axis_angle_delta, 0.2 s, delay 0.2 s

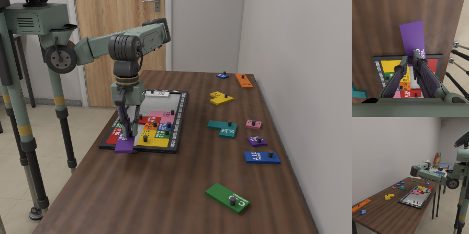R 547 -283 85, 0 -1 -100, -100 4 0, 12. Base. Camera 764 -1048 517, -9 89 -44, 99 11 1

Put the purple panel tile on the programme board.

position: -0.5 11.4 -0.6; rotation: 0.08 0.04 -1.00 6.0; gripper: 0.0
base: 0.0 0.0 0.0
